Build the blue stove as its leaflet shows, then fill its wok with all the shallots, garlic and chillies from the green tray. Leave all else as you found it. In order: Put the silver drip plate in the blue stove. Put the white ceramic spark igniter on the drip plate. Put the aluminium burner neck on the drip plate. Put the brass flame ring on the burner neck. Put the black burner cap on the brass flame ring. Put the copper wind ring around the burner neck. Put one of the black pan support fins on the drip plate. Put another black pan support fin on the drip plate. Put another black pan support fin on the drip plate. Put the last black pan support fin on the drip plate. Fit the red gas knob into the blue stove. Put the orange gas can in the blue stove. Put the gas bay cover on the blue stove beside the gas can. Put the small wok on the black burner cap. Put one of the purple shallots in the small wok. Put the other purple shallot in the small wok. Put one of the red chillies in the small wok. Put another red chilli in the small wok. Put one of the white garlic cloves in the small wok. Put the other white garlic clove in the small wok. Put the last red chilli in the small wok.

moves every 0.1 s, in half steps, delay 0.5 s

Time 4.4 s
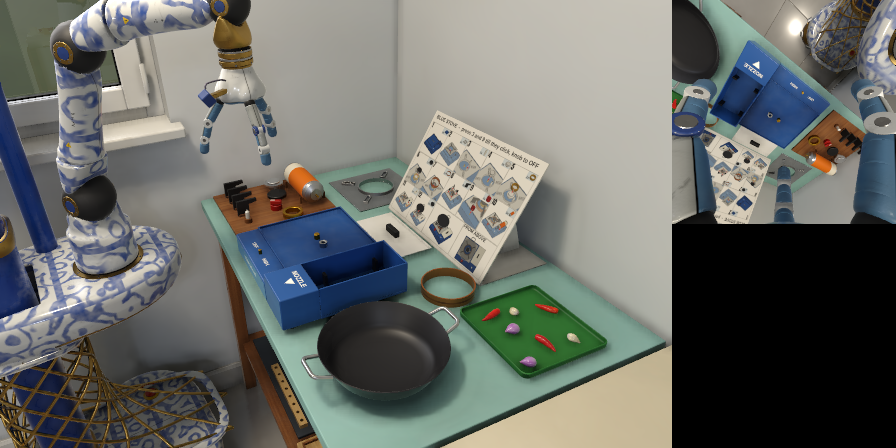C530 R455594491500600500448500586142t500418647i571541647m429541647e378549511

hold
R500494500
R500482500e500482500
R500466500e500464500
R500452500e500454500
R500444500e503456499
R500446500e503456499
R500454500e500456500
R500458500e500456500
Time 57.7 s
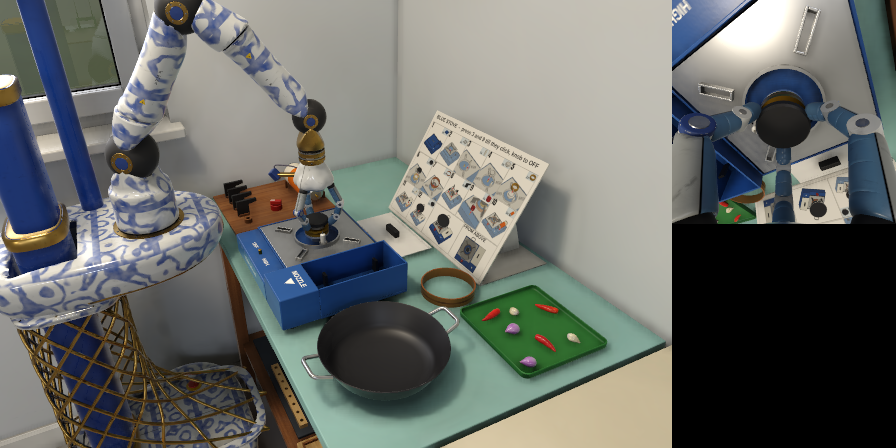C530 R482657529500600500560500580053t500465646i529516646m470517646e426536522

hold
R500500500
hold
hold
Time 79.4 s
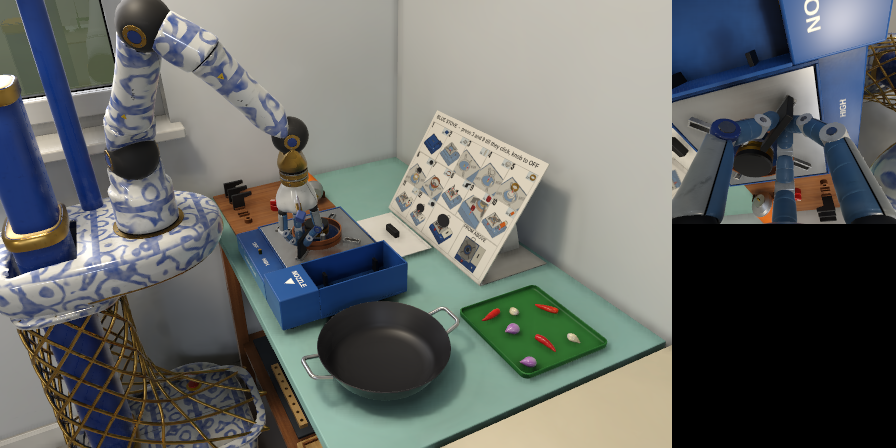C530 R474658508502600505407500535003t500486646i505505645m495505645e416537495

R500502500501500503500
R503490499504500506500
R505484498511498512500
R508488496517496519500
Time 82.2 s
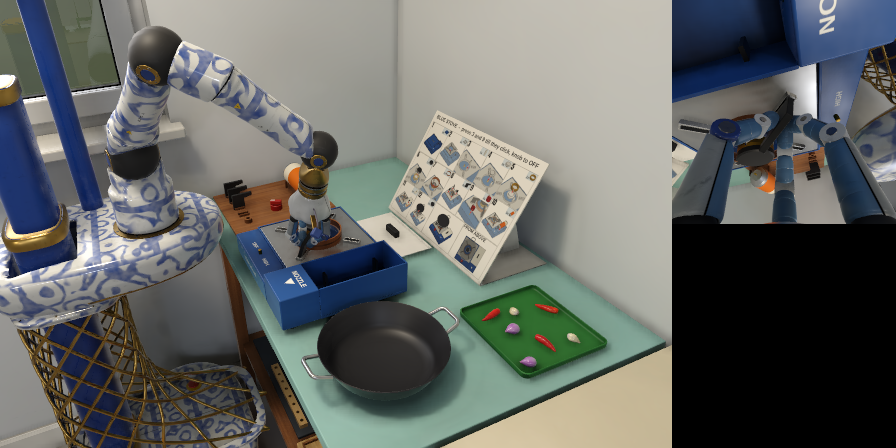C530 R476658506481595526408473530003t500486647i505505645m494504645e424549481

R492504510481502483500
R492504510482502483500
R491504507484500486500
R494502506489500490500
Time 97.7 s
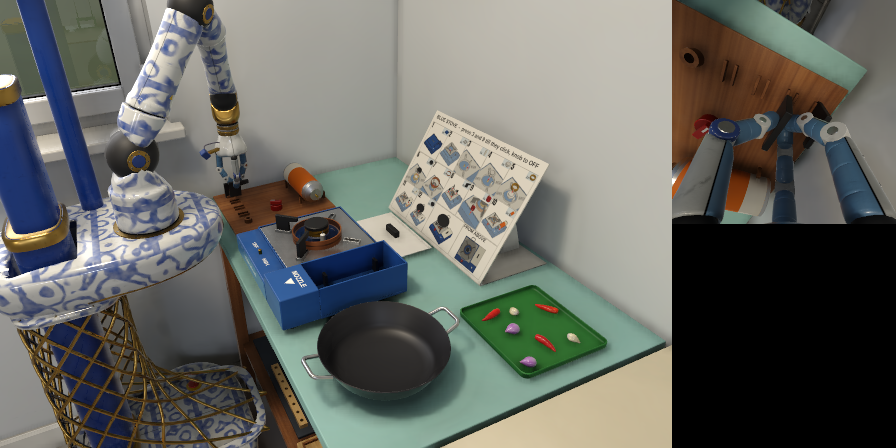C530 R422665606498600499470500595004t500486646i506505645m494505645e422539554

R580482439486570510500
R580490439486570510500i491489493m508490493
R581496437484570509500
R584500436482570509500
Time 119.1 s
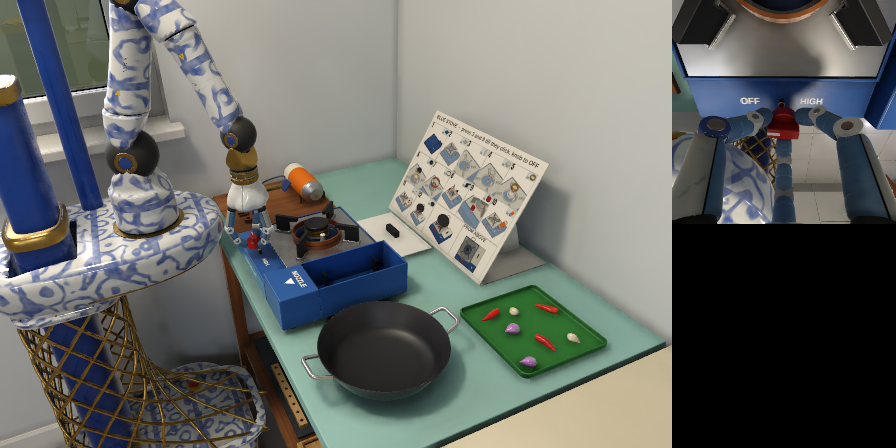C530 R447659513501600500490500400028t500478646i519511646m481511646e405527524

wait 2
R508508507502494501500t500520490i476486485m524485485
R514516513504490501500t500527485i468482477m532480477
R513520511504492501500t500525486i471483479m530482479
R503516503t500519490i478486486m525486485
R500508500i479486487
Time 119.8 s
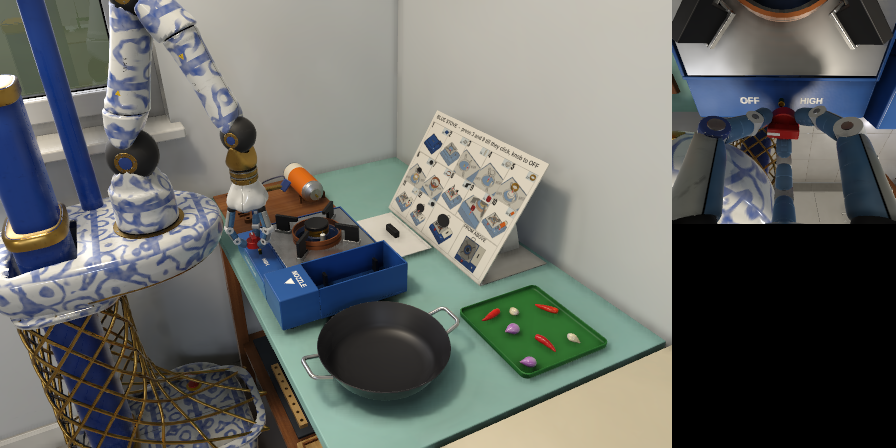C530 R447659513501600500490500400028t500478646i519511646m481511646e405527524

hold
R500500500
hold
hold
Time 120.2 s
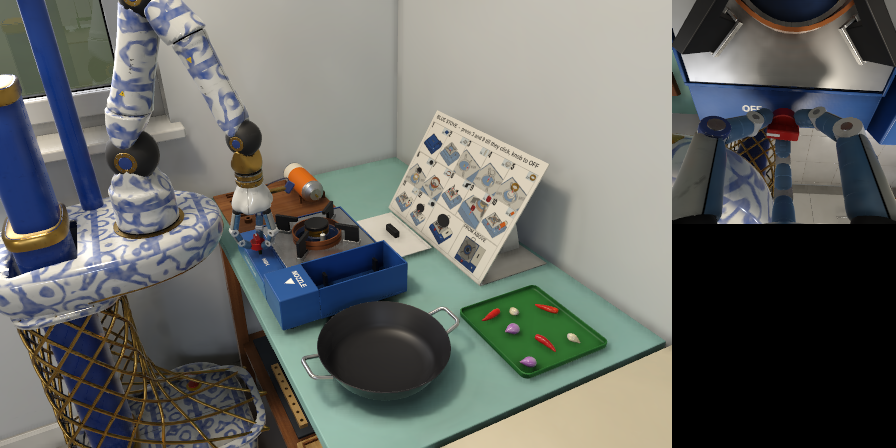C530 R449662515500600502495502400027t500478646i517511645m480510646e410529524

R501502498
R501506498
R501510498500502500500
R500512500t500521490i477484486m527486484
R500514500t500523488i474483483m530485481
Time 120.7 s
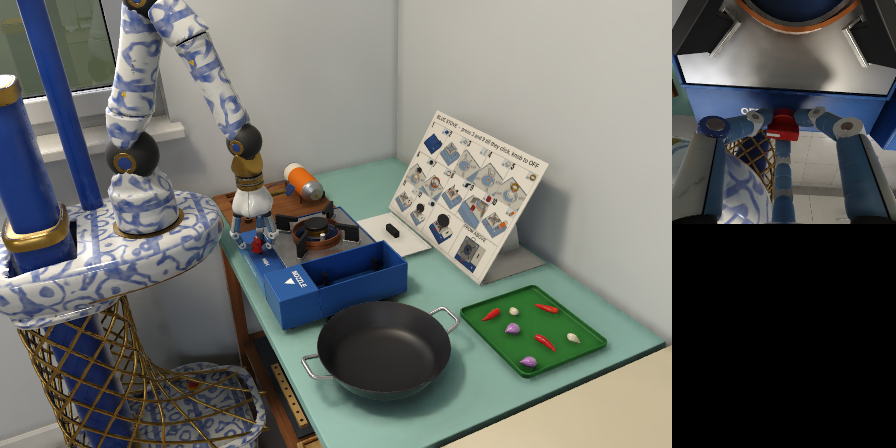C530 R449663514500600502495502400027t500478646i517511646m480510646e411529524

R498516499t500526486i471481480m533483478
R499512497t500527485i469481477m533482476
R498510499
R498512499m532482477
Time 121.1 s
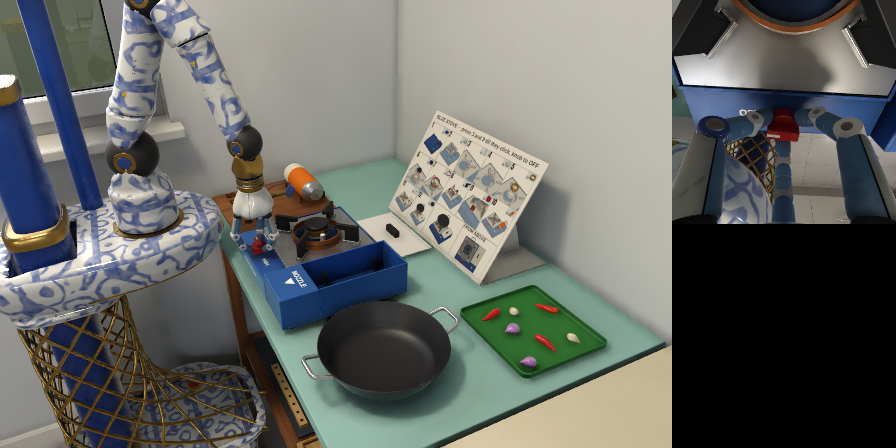C530 R449664514500600502495502400027t500478645i517511646m480510646e412529524

R498516499
R498518499
R498520499i467483476
R500500500
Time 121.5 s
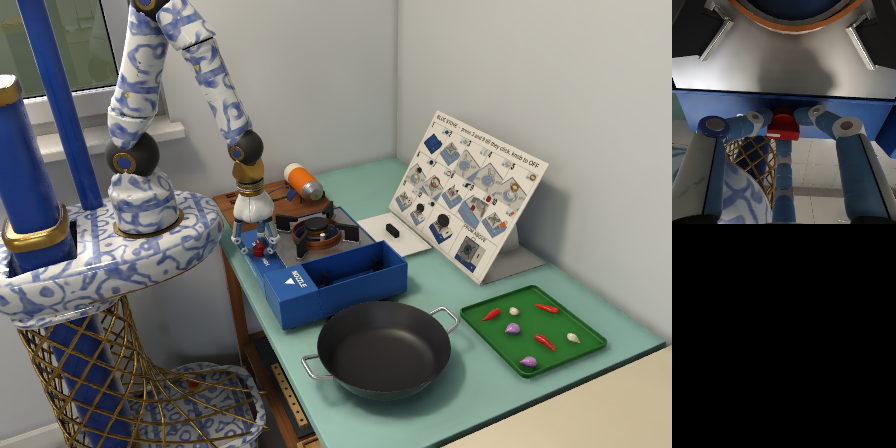C530 R449667514500600502494502400027t500478646i518510646m482510645e415531523

hold
hold
hold
hold
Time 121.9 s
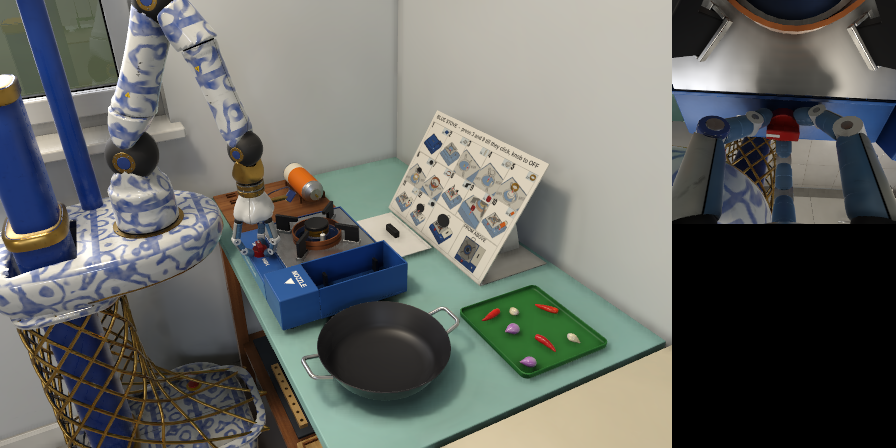C530 R449667514500600502494502400026t500478646i519509645m482510645e416531523

hold
R499498497
R499494497i468482477
hold
hold
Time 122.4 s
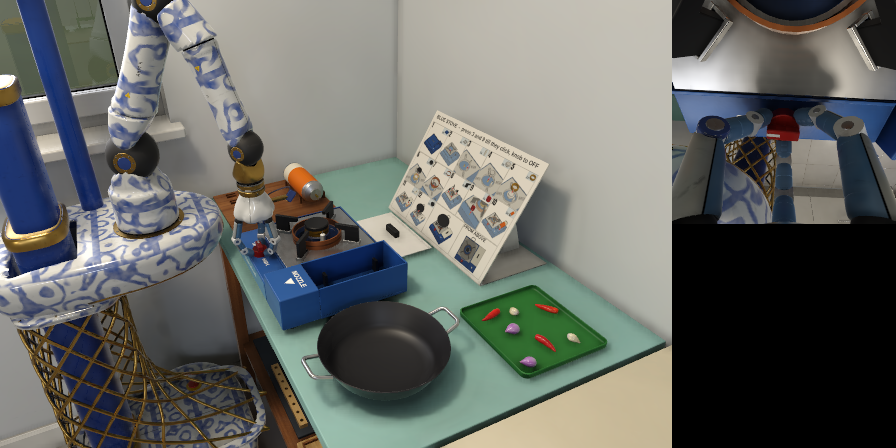C530 R449667514500600502495502400026t500478645i518510645m482510645e416531523

hold
R499494497t500514494i482490491m518490491
R499492497t500500499i499500500m501500500
Rt500499500i501500500m499500500
Rt500499499i501501499m499501499
Rt500500499i501501499m499501499
R500494500t500499499
R501474504500498500500m499501500
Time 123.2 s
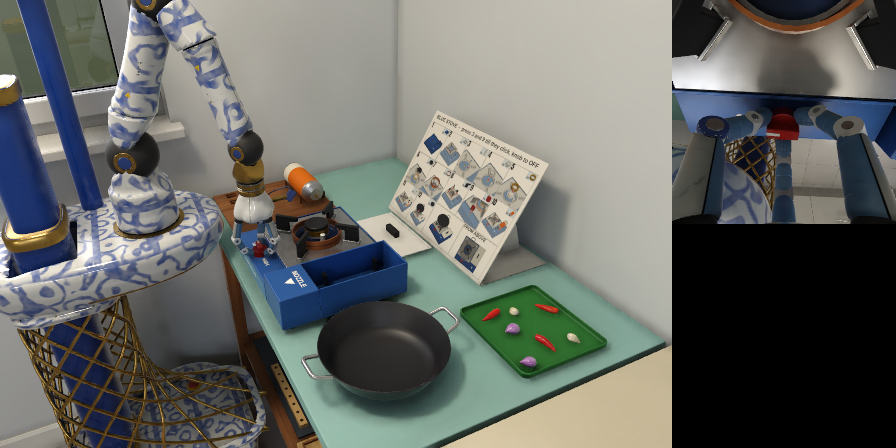C530 R449667514500600502495502400028t500477646i519509646m482510646e415531523

R504454514500490500500t500498500i502502500m497502500
R510444550498470499500t500491501i508506501m491506501
R519448587498450499500t500486501i513509501m486508501
R525450612500436500500t500482501i516510501m483510501
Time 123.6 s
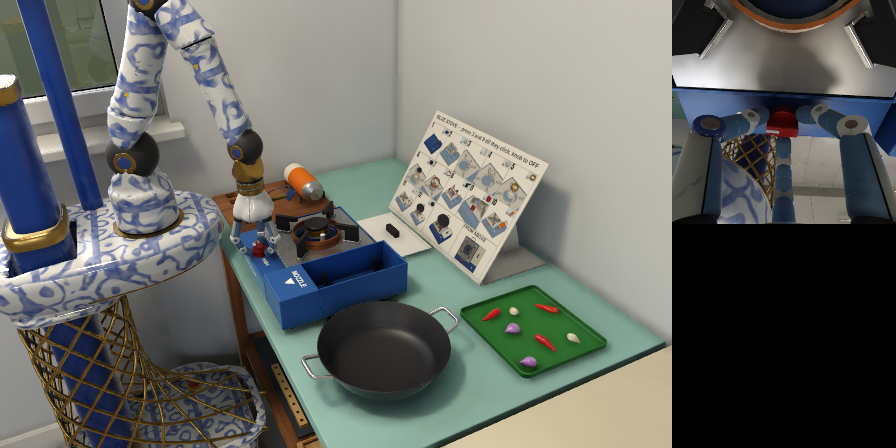C530 R449666514500600502494502400033t500474646i522511646m480511645e414530523

R525454617502432501500t500482500i517510500m483510500
R526460621502432501500t500482500i517510500m483510500
R525470623500432500500t500486500i514508500m486508500
R526482627501432498500
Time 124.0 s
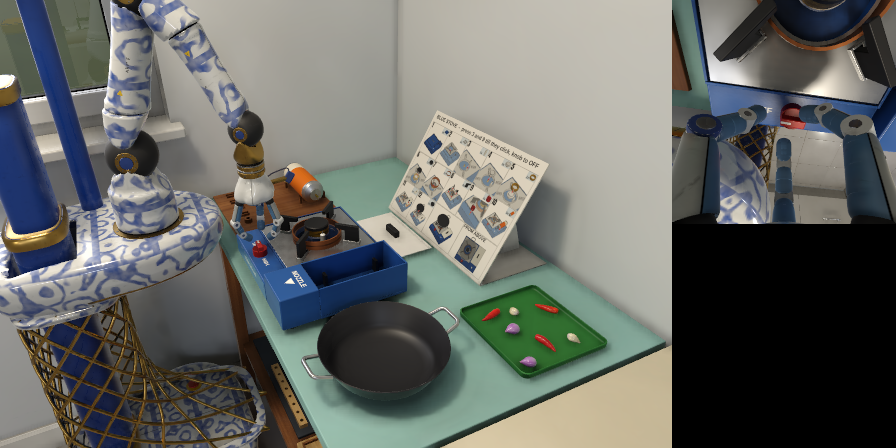C530 R451656521500600501509501400045t500468646i526514646m474515646e406527525

R527490630503430499500
R527498630502430501500
R527504630502430501500
R527512630502430501500
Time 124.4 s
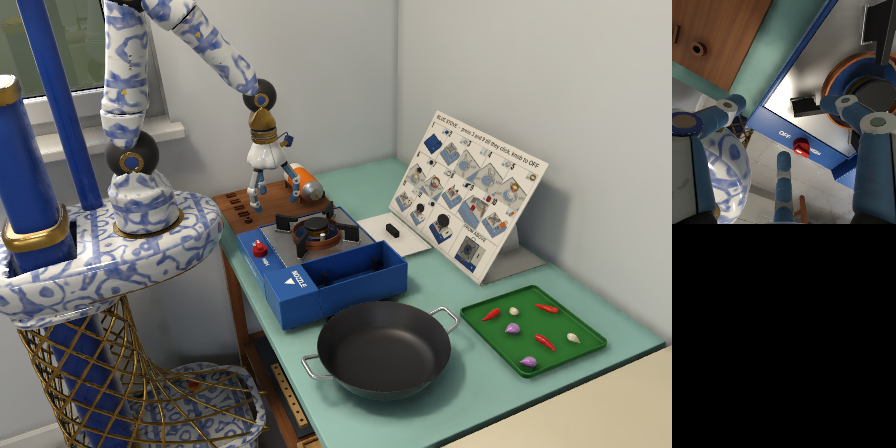C530 R456647545500600500554500416092t500445647i546526647m454526647e401526529

R528520628502432501500
R526530626502432501500
R527538624503432499500
R525542619503434499500
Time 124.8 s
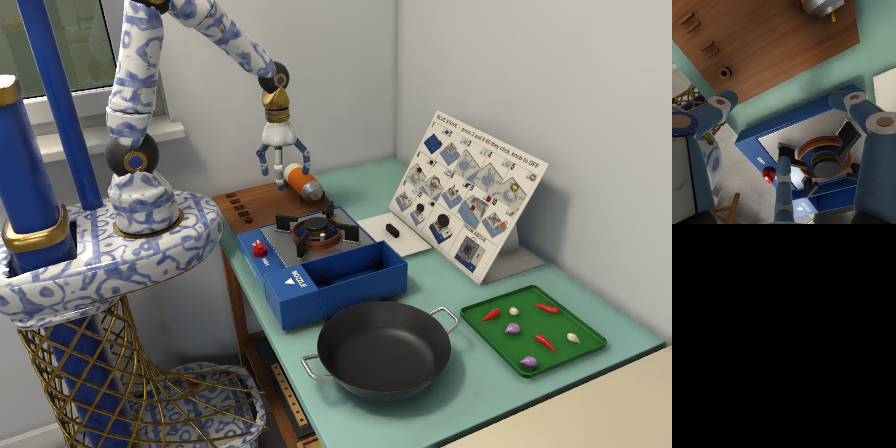C530 R462645572500600499588499452104t500440647i552530647m448530647e408529537

R520542606502440501500
R517534580502454501500
R513524553503470499500
R505512527503484499500
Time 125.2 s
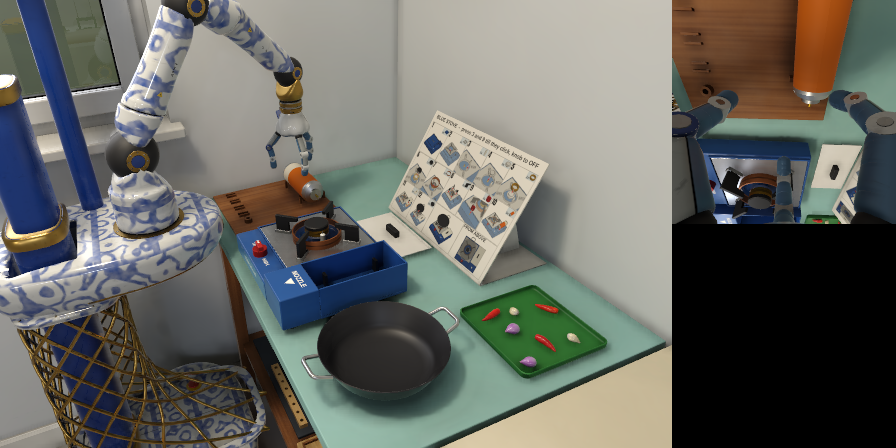C530 R467650598500600499600500500104t500440647i552530647m448530647e421537549

hold
hold
R503500499
R503504499
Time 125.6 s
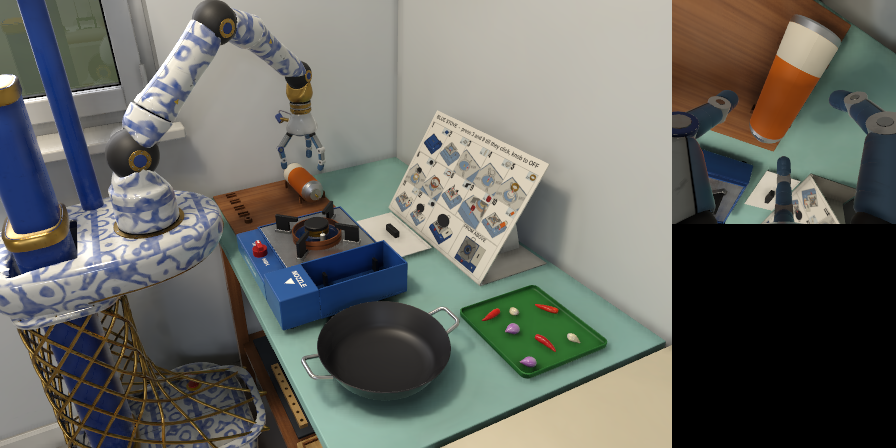C530 R472657618500600498593501537104t500440647i552530647m448530647e432549561

R502524501502500501500
R504544501503498499500
R504554501
R502554501t500506500i498499500m503499500
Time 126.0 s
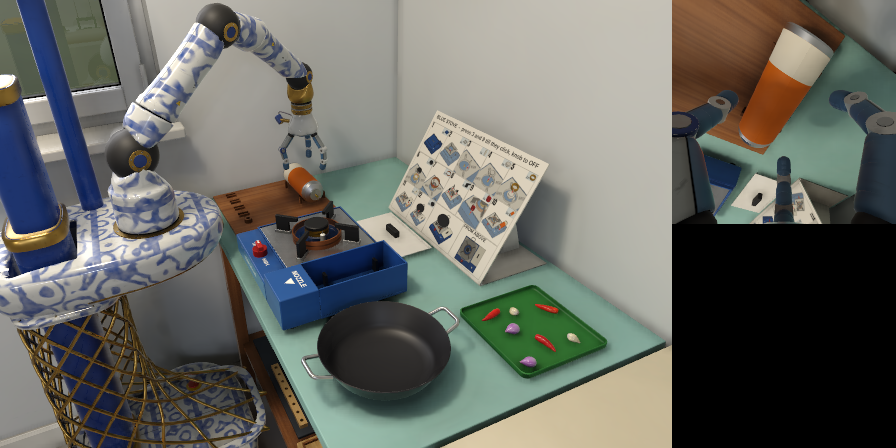C530 R472658620500600499591500541104t500440647i552530647m448530647e433552563

R500548500t500511500i493496500m508496500e518524508
R500540500t500513500i490494500m511494500
R500522500t500498500i490494500m511494500
R500508500t500494500i499499500m501499500
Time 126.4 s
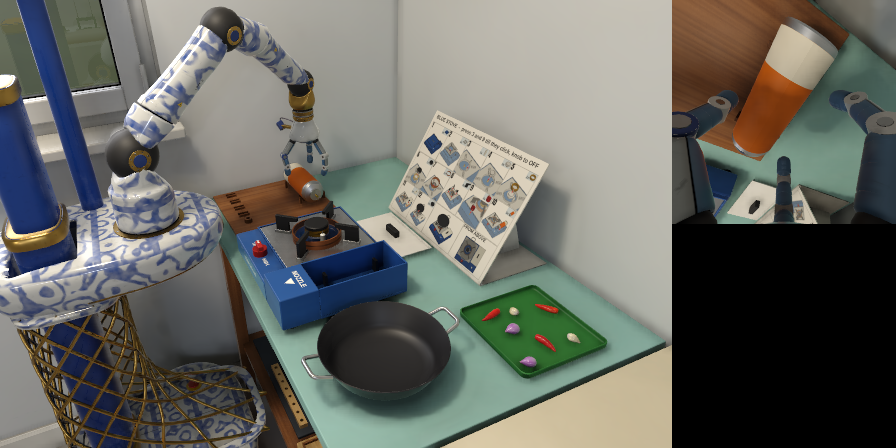C530 R473664620500600500591499542104t500440647i552530647m448530647e435554564

Rt500509499i489493499m510492499
Rt500526496i472484492m528483492
Rt500534493i462478485m538478485
Rt500534493i472479488m529479487
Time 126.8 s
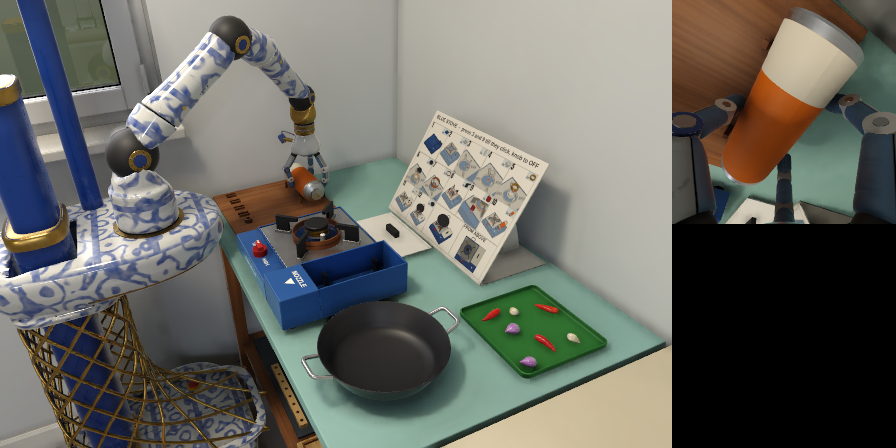C530 R473674620500600500591499542088t500448647i545526647m456526647e438559567

Rt500538490i482478490m519477489
Rt500533493i496480496m504479496
Rt500528495i502481499m497481499
Rt500525496i507483500m492483500
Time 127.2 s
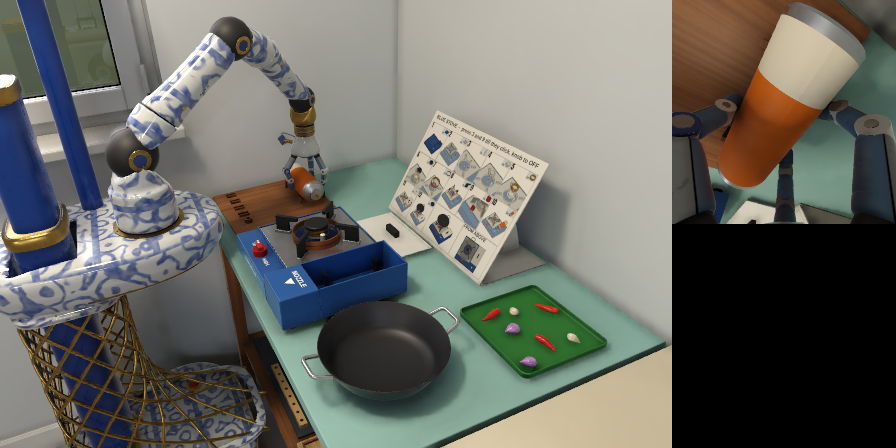C530 R473674620501600500591499542069t500447646i530522645m470522645e439559567

Rt500522497i509485500m490485500
Rt500521498i510487501m490487501
Rt500521498i510488501m490488501
Ri508488500m492488500
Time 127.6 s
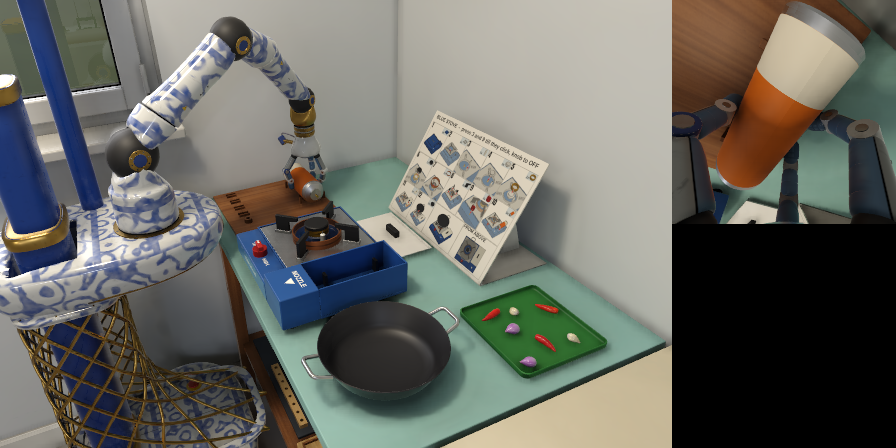C530 R473674620501600500591499542059t500446646i521521643m480521643e439560567

Rt500522498i506486499m494486499
Rt500523497i505485498m496485498
R498496499t500526497i503483498m497482498
R499474497i503482498
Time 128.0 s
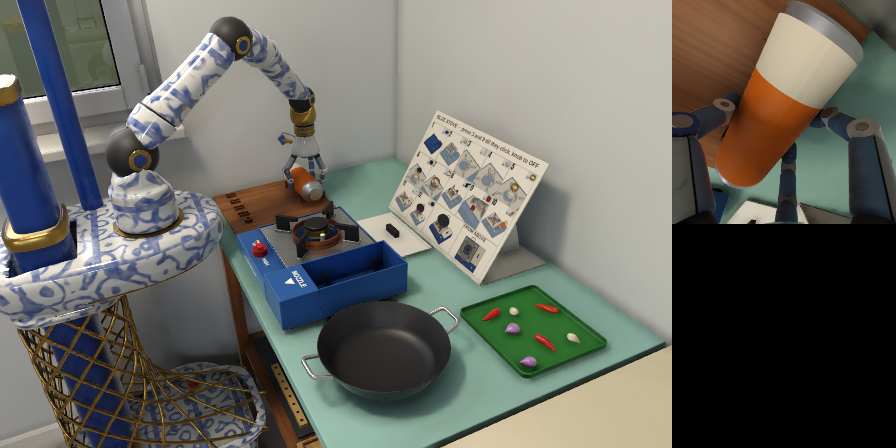C530 R473674620501600501591499542063t500445646i524521645m476520645e438559567

R503446492500504500500t500527496m498482497
R511428463500514500500m498482497
R518422430498526499500t500528496
R525420403496536499500
R527420391494542498500
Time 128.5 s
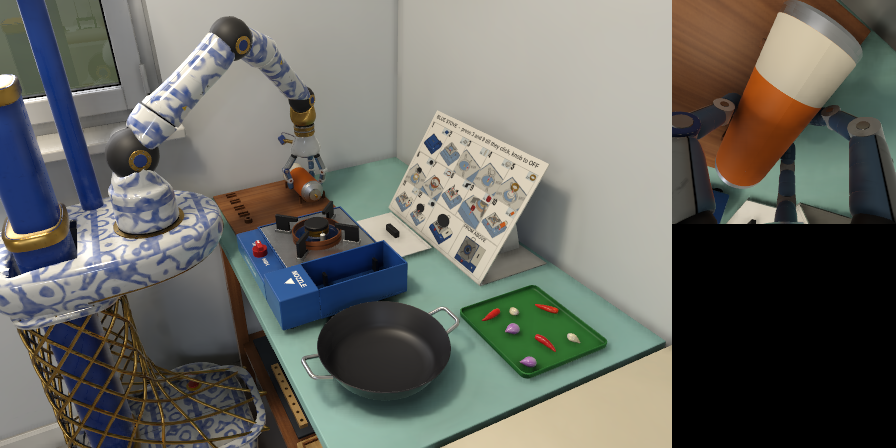C530 R473674620501600500591499542064t500444647i525520645m475520645e438559567

R530426383494544498500
R530434381496544499500
R532444378496546499500
R532454371494546498500
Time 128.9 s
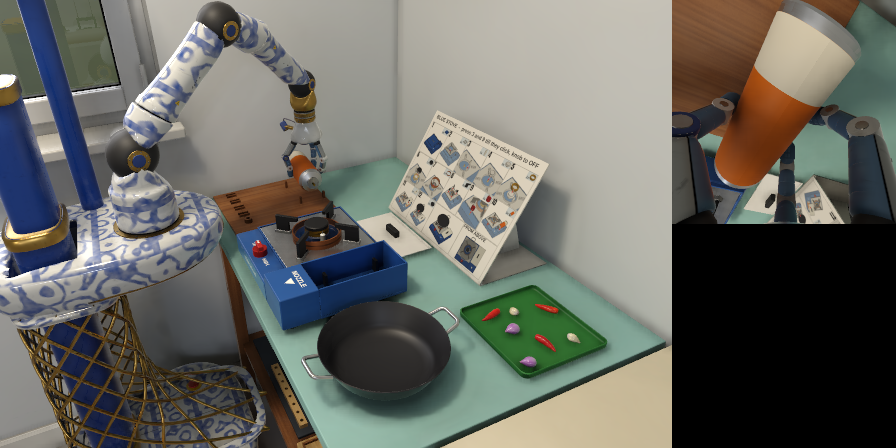C530 R475659610502600500595498530063t500444647i525519645m476519645e434550560

R533468369494546498500
R533480368495544496500m497483498
R534488366495544496500
R534494366495544496500
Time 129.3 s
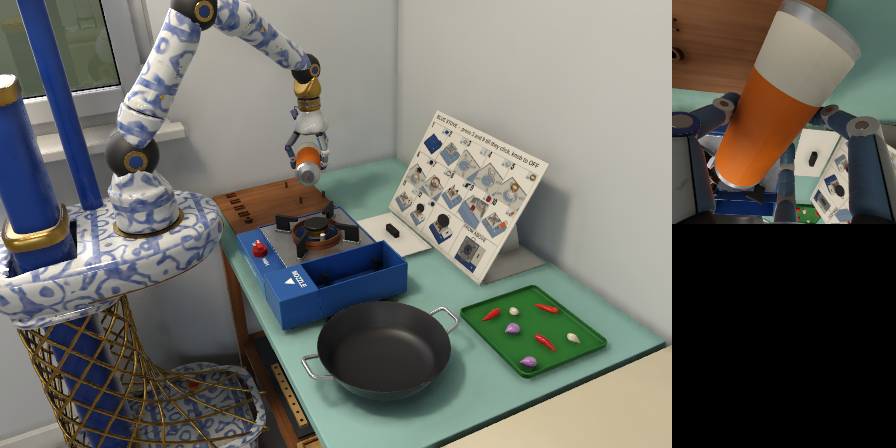C530 R481645586503600497600497499063t500444647i525519645m476519645e426539547

R535502368496544494500
R535508368496542494500
R533514368498542495500
R533520368498542495500
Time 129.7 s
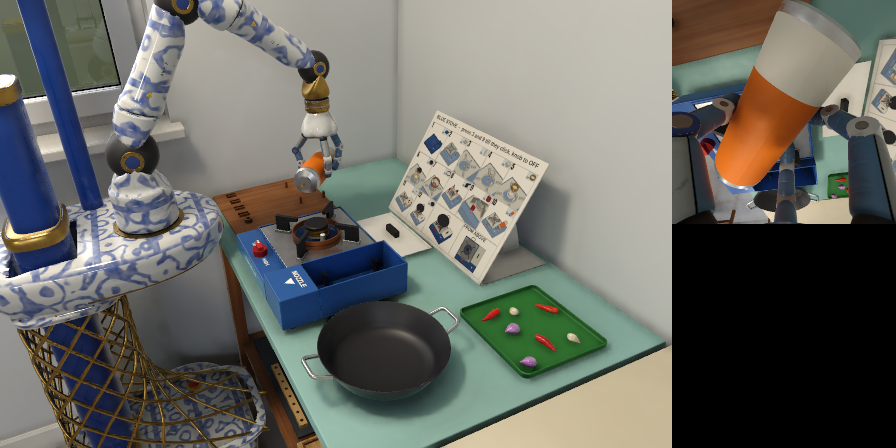C530 R488639559504600493594494467063t500444647i525519645m476519645e421534538

R533526369496544492500e536518464
R531532373496542492500
R532534378496540492500
R528532389496536492500
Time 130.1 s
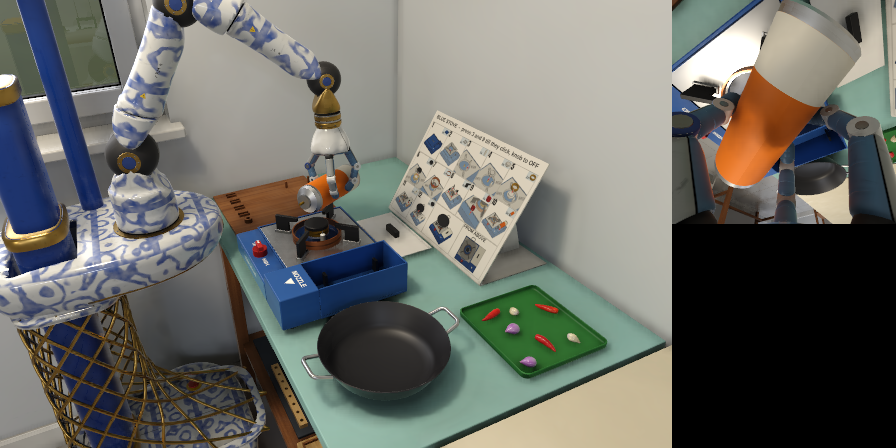C530 R495640531505599490579490439063t500444647i525519645m476519645e423534532

R521524416498528493500
R513516445498520495500
R507506473
R503500492
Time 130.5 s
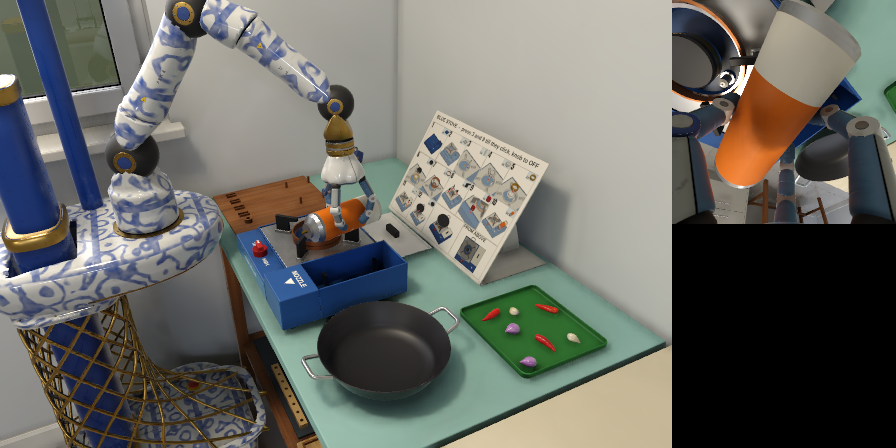C530 R501646503505599487556486418063t500444647i525519645m476519645e430538524

hold
hold
hold
hold
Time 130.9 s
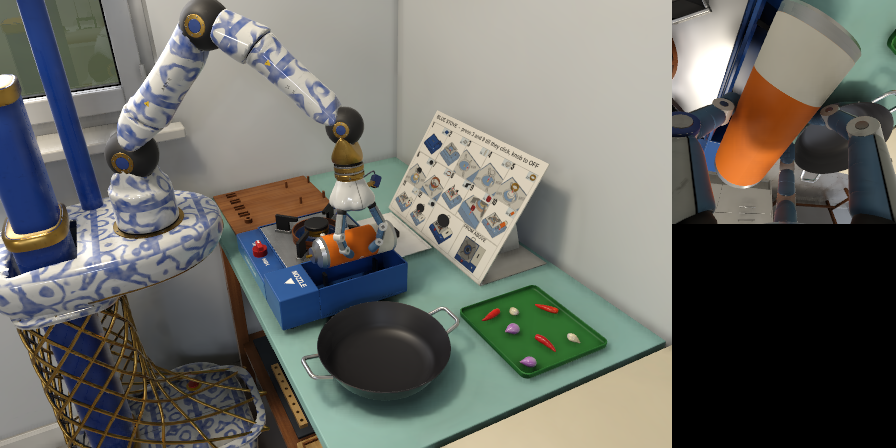C530 R505651487506599484539483410063t500444647i525519645m475519645e437543519

R502496501
hold
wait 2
R498512499
R499524497497500501500
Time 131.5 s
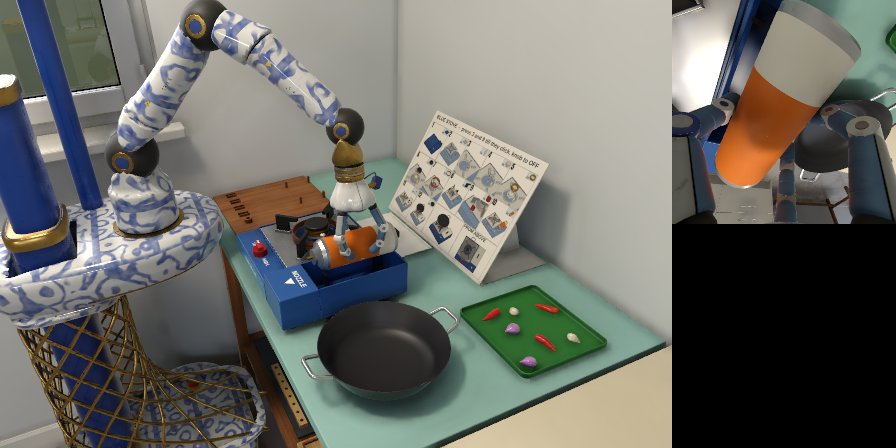C530 R505651487507598484539482410063t500444647i525519645m475519645e438544519

R499532497496500501500
R501532498496500499500t500527496i503484498m496484498
R502528501
R504522501
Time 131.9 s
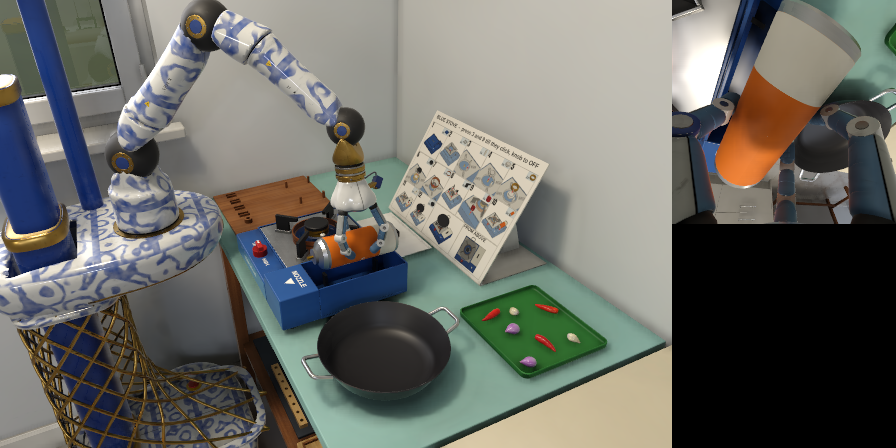C530 R506651487507598484539482410063t500444647i525519645m476519645e438544519

R504516501
R502514501
R500512500
R500510500
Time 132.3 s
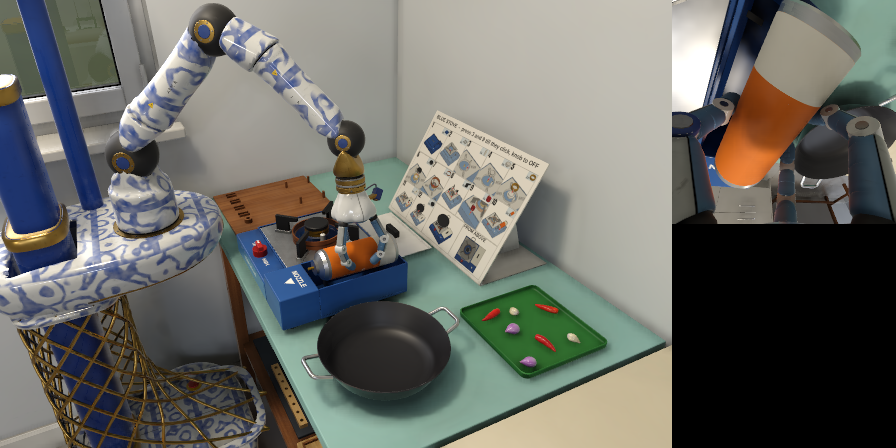C530 R506659486506598481539480410064t500444646i525519645m475519645e441546520

R500508500
R500506500499500497500
hold
hold
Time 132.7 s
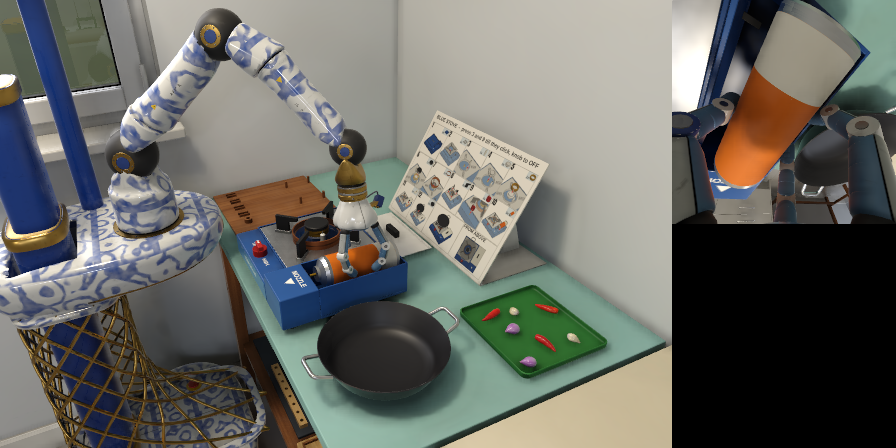C530 R506663486507598481539480410064t500444646i526519645m475519645e443549520

hold
hold
hold
hold
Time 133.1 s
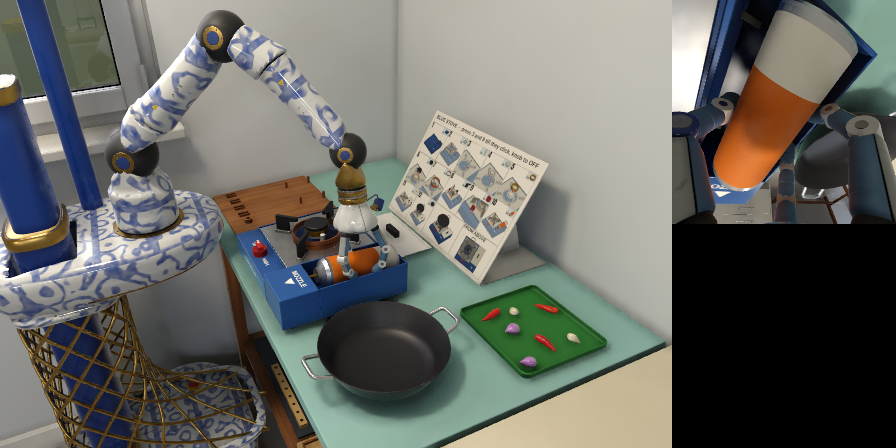C530 R507664486507598480539479410064t500443646i526518645m475519645e444550520

R499498497
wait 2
Rt500515499i499495499m500495499
R499496497t500501500i499500500m500501500
Rt500499500i501500500m499500500
Rt500499500i502501500m497500500
R500494500t500499500i503501500m497501500
R500494500t500499500i503503500m496502500
R499494502t500496500i513507500m487506501
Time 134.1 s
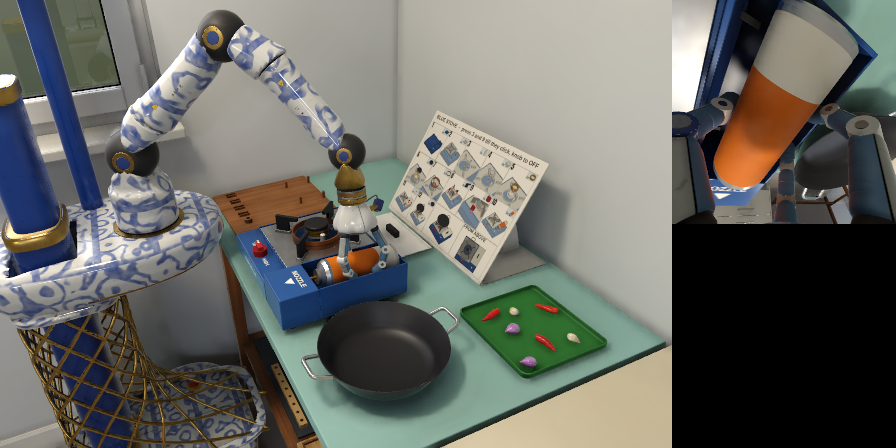C530 R506665486508598481539479410064t500442646i526518645m476519645e444549520

R499492502t500498500i520511500m479509501
R499492502t500501500i522512500m477510501
R499490502i519511500m480510500
R499486502i515510500m486509500
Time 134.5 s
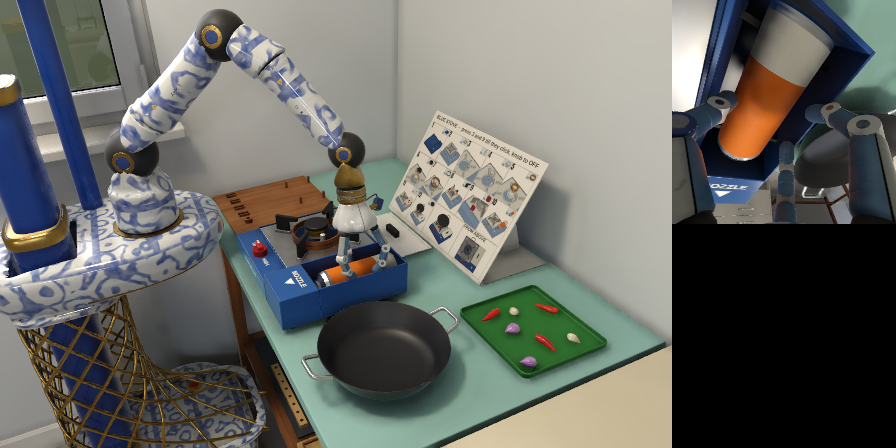C530 R506664486508598481539479410069t500439646i528518645m474519645e444549520

R499480502i507507500m497503500
R496472505t500502501i495498501m506497501
R496468505t500503501i491495501m508496501
R499478504t500504500
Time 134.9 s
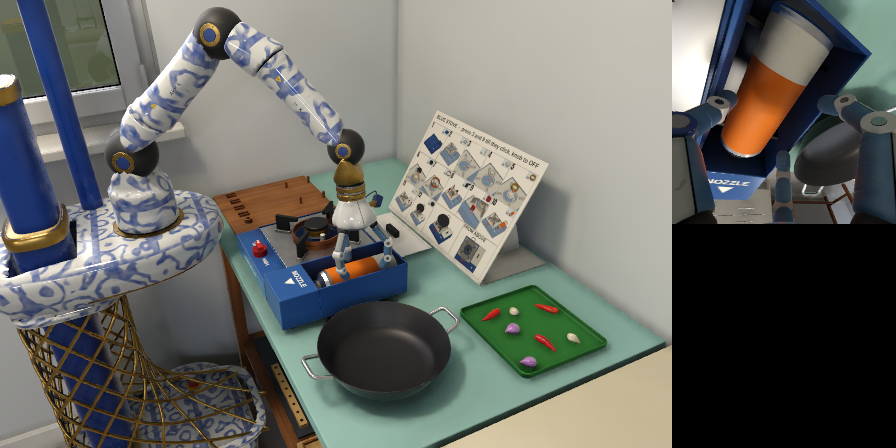C530 R506662487507598481539479410093t500439646i545524646m455524646e443548520

Rt500504500m503498500
Rt500504500
Rt500503500
hold
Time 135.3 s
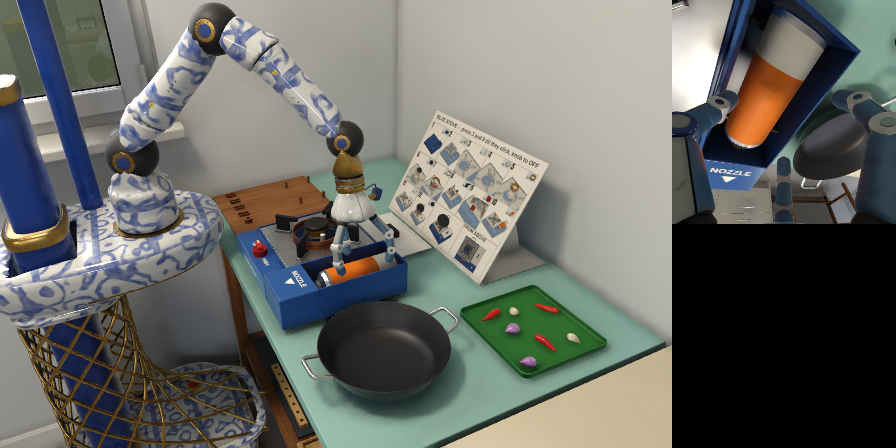C530 R506657488508598481539479410103t500440647i552530646m449529646e441546521

R500498500t500499500m501500500
R500482506499498502500t500504500i495497500m506497500
R500460517501494503500t500510500i490494500m511494500
R511462542502480505500t500511500i490494500m510494500
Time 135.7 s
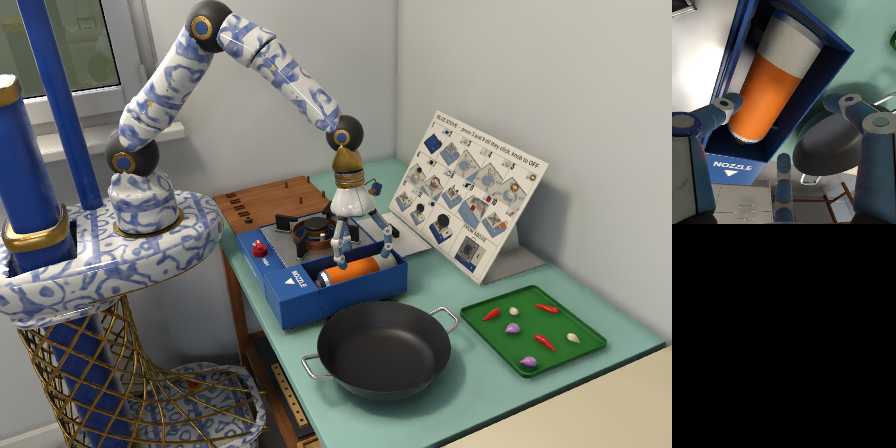C530 R506656488507598481539479410093t500445647i547527647m453527647e439545521

R525482568503460510500t500511500i490494500m510494500
R534496586502448511500t500512500i489494500m510494500
R537500589504444512500t500512500i489494500m511494500
R535500588505444510500t500513500i489494500m510494500
R537500589505442510500t500506498i493496498m507496498
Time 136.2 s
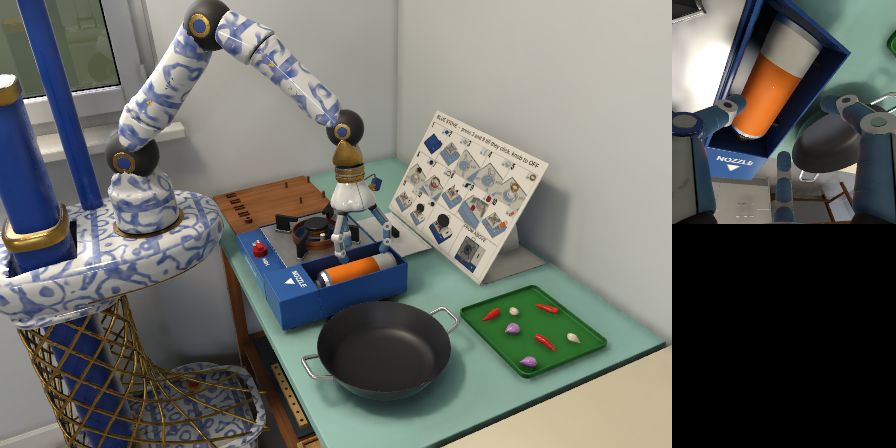C530 R506652490507598481541480411082t500450647i542524647m458524647e438543522

R537502589506442508500t500502500i499499500m501500500
R536506586506444508500t500503499i496498499m504498499
R533516581506444506500t500514495i484491493m516491493
R532528579506444506500t500502500i499499500m501499500
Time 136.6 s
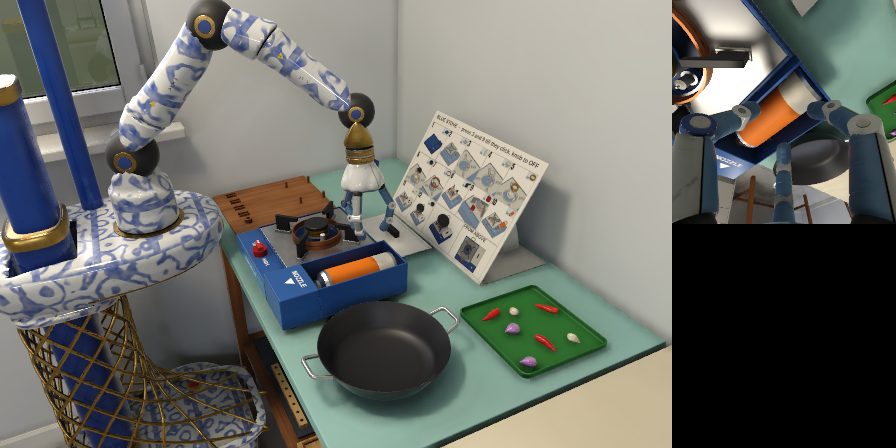C530 R512649506505599485569486429052t500465647i529517647m471517647e440545525

R530540574506444506500i504502502m496502502
R527552569507444505500t500494503
R525560564508444503500
R524564559508444503500
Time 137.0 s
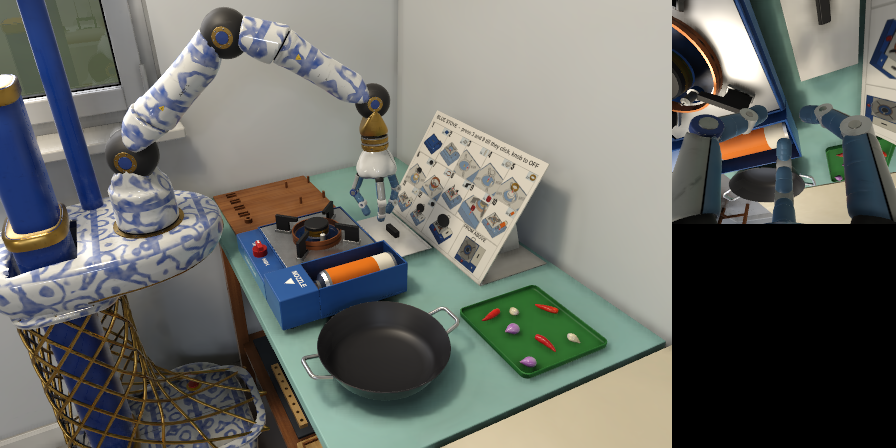C530 R520650524503599490593493463039t500472646i523514646m477514646e445550527

R521556550508454503500
R515540537506466502500
R508522520502482501500
hold
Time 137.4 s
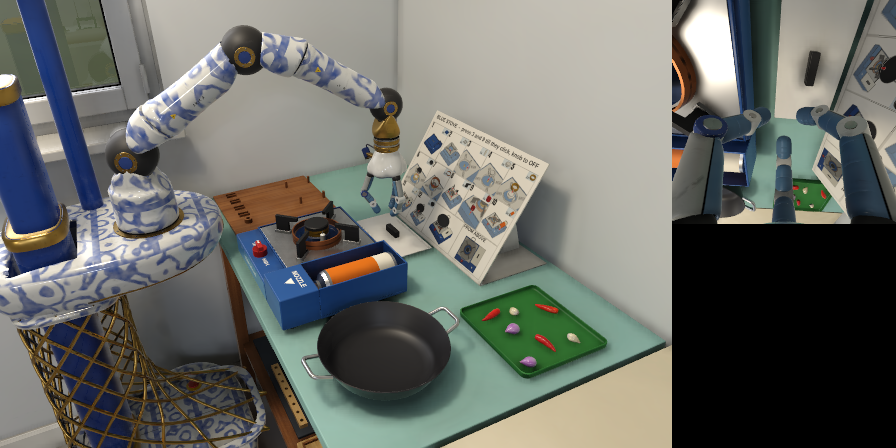C530 R526658540501600495600499504034t500475646i521512646m479512646e453560530

R500500500501498498500
hold
R500500500
hold
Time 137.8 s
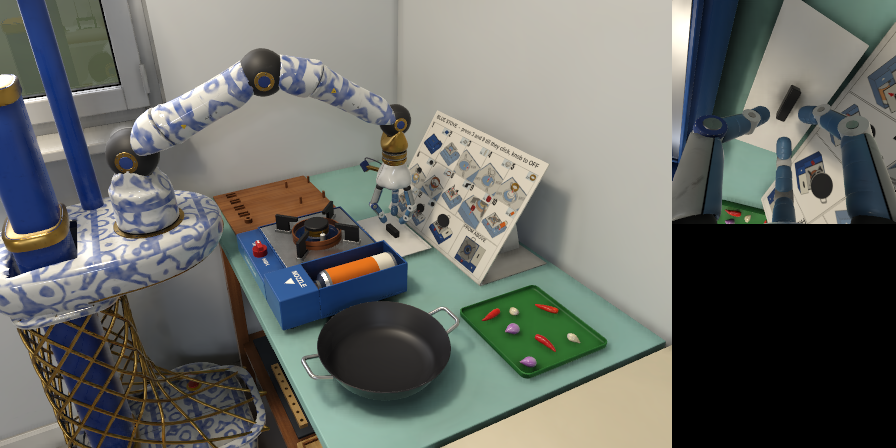C530 R530669551499600500593501536036t500474647i522513647m478513646e460571531

R501512503500502500500
R504530508t500501500i499499500m501500500
R504542508500502500500t500505500i496497500m504498500
R501540503
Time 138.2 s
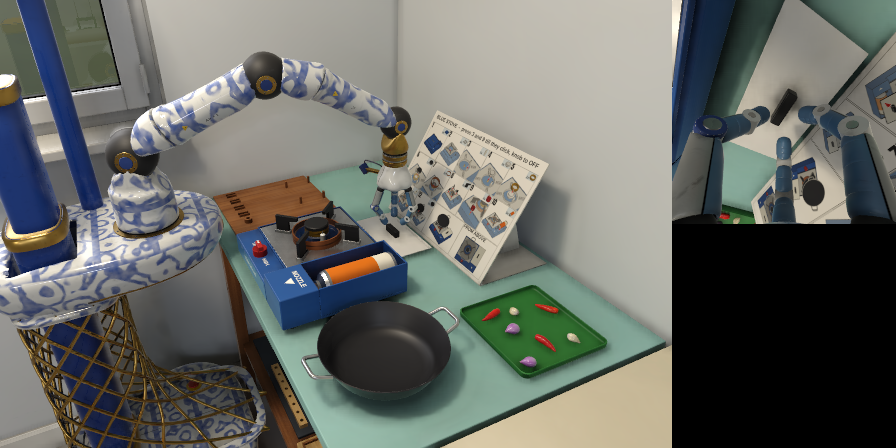C530 R531670551500600500592500540036t500474647i522513647m478513646e460572532

R500526500t500505500i495498500m504498500
R500510500t500505500i495498500m504497500
Rt500501500i495498500m504497500
Rt500499500i495497500m504497500
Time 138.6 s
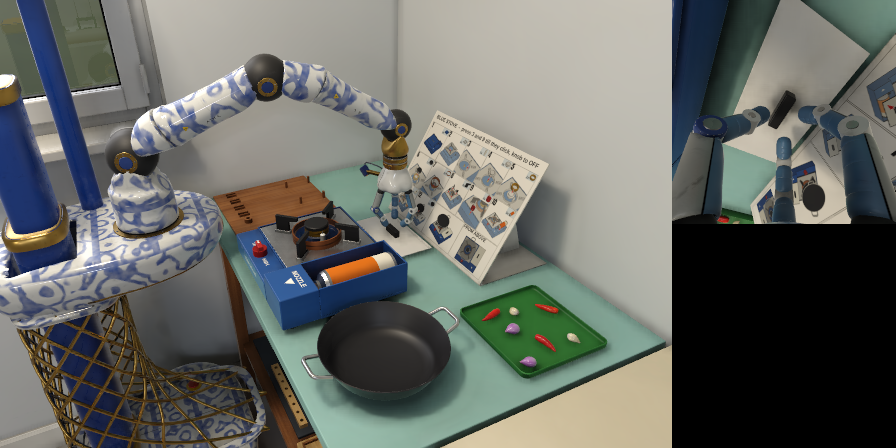C530 R531673552500600500592500539036t500474647i522513647m478513646e461574532

Ri495497500m504497500
Ri495497500m505497500
Ri497498500m505497500
Ri500500499m505497500
